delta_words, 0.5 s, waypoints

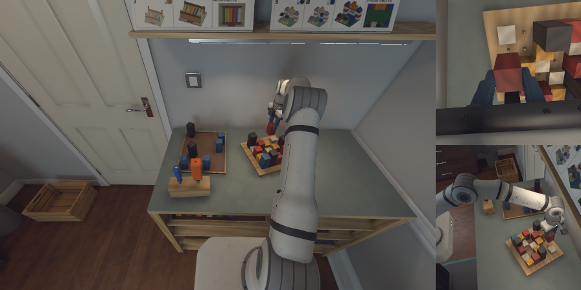R 310 596 726, -2 100 -1, 32 0 -95, 36. Base. Camera 755, 0 72 69, 100 0 0

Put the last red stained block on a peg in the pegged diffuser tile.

R left 1 down 51 near 1 tipaway 0 close 8 B500500500
